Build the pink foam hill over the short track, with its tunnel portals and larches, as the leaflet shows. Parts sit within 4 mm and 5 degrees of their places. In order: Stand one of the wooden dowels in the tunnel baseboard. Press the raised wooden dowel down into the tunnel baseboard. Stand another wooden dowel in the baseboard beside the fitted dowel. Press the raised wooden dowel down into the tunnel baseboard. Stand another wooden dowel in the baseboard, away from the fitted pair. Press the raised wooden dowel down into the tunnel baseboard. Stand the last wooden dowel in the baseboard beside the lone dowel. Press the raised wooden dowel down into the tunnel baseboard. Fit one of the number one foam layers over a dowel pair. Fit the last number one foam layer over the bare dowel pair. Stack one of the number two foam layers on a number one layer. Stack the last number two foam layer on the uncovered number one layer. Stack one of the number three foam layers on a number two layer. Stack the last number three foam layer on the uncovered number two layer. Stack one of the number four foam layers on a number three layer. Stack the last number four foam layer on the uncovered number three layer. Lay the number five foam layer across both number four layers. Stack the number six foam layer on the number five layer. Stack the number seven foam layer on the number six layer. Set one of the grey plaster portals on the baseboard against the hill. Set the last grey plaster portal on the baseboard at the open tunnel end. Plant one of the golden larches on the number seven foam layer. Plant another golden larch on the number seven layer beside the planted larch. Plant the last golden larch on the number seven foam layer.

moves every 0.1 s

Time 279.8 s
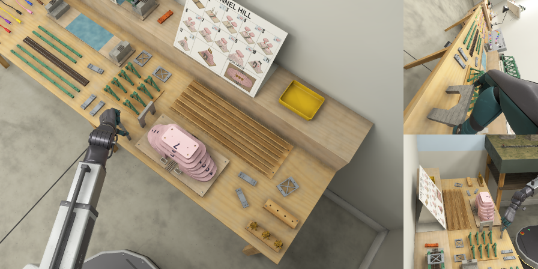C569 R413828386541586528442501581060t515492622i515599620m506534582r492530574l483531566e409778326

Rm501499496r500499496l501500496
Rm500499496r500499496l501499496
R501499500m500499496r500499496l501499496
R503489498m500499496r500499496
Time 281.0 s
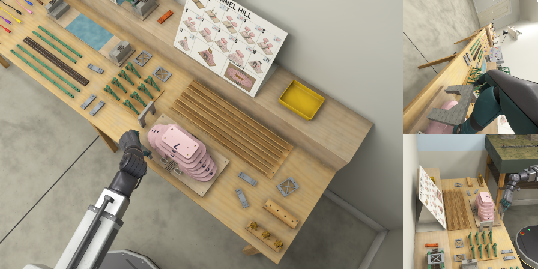C569 R439815357533586538424500565059t515492622i516599620m507532570r492529565l483531557e434768301

R539501473499495500500
R537504479499497500500
R535506484
R532507487
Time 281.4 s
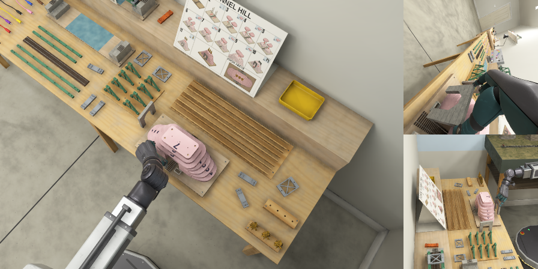C569 R454816349532586539422500562059t515492622i516599620m507533570r492529565l483531557e448769294

R530507489
R527506490
R522505492
R513503495
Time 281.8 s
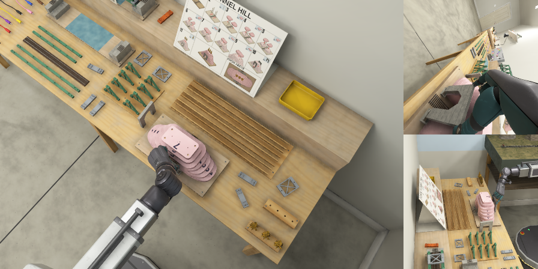C569 R464819345532586539422501562059t515492622i516599620m507533570r492529565l483531557e457771291

R506501498
hold
hold
hold
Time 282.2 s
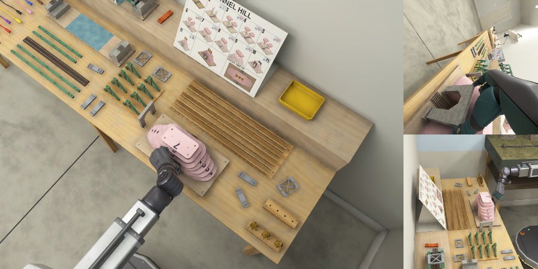C569 R464819345532587539422501562059t515492622i516599620m507533570r492529565l483531557e458771291

hold
hold
R502501503t502519502r500500498l501500500
R503503504500501500500
